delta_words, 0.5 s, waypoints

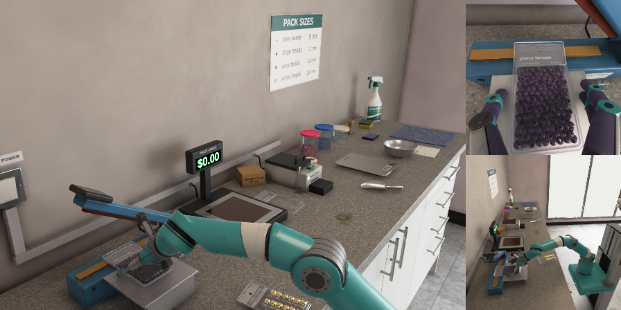R -215 563 794, -51 67 54, 67 -8 73, 98, tips 0 -57 122, 10 55 123, -10 56 123. Camera 645, 0 35 94, 100 0 0

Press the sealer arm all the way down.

R up 39 open 1t500500500i500500500m500501500
